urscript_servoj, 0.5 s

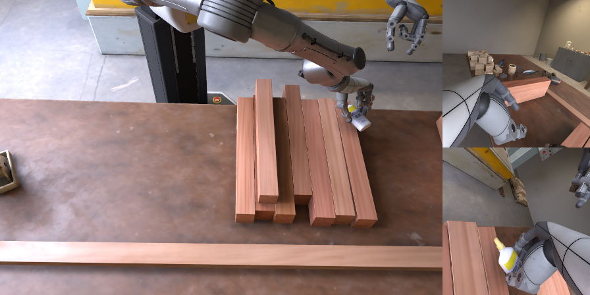R joints 108 30 -115 88 -117 13 -155, 650 83 103, 45 -2 -89, 17 98 6, 30, tips 15 26 134, 25 73 135, 5 72 135, -11 45 63. L joints 60 80 -64 133 32 -56 133, 643 215 266, 36 -61 -70, -87 -50 -1, 17, tips 15 -27 134, 17 -74 136, 7 -47 80, -11 -44 72. Torso joints 662. Camera 869 -648 899, -41 38 -83, 68 73 0
servoj([1.8771, 0.5181, -2.0050, 1.5435, -2.0369, 0.2279, -2.7135]) # right
rq_move(180) # right
set_thumb([0.015, 0.026, 0.134]) # right
set_index([0.025, 0.073, 0.135]) # right
set_middle([0.005, 0.072, 0.135]) # right
set_ring([-0.011, 0.045, 0.063]) # right
servoj([1.0468, 1.3904, -1.1123, 2.3264, 0.5652, -0.9774, 2.3257]) # left
rq_move(212) # left
set_thumb([0.015, -0.027, 0.134]) # left
set_index([0.017, -0.074, 0.136]) # left
set_middle([0.007, -0.047, 0.080]) # left
set_ring([-0.011, -0.044, 0.072]) # left
set_torso([0.662])

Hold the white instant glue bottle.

servoj([1.9139, 0.5963, -2.0403, 1.5566, -1.9440, 0.1126, -2.4611]) # right
rq_move(216) # right
set_thumb([0.019, 0.069, 0.116]) # right
set_index([0.023, 0.049, 0.127]) # right
set_middle([0.005, 0.050, 0.125]) # right
set_ring([-0.011, 0.047, 0.060]) # right
servoj([1.0494, 1.3905, -1.1121, 2.3262, 0.5685, -0.9785, 2.3246]) # left
rq_move(213) # left
set_thumb([0.014, -0.027, 0.134]) # left
set_index([0.016, -0.073, 0.135]) # left
set_middle([0.006, -0.047, 0.081]) # left
set_ring([-0.011, -0.043, 0.072]) # left
set_torso([0.661])
